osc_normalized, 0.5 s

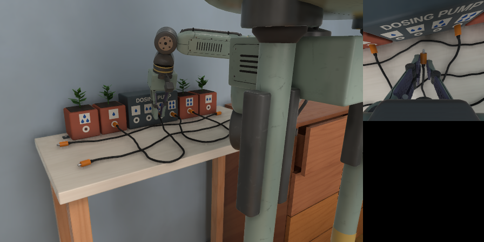R 688 -12 73, 28 -1 -96, -21 -98 -5, 13. Base. Camera -136 432 315, 80 -52 -28, -55 -84 -1

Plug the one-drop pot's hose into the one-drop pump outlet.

[0.161, 0.261, -0.153, -0.046, 0.227, 0.299, 0.99, 0.000, 0.000, 0.000]
